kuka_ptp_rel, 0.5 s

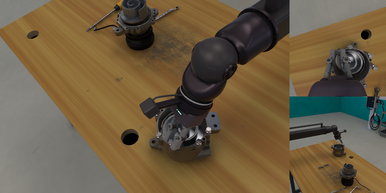R joints -86 305 318 0 -61 -171, 137 1196 134, 4 49 -87, 97 -21 -7, 12. Torso joints 564. Camera -48 1348 628, 51 -30 -81, -65 -75 -13

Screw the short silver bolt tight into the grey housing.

PTP_REL {A1 -0.02, A2 -0.1, A3 -0.5, A4 -0.13, A5 0.26, A6 35.04}
GRIP(9.5)
SET_torso({t1 -0.8})
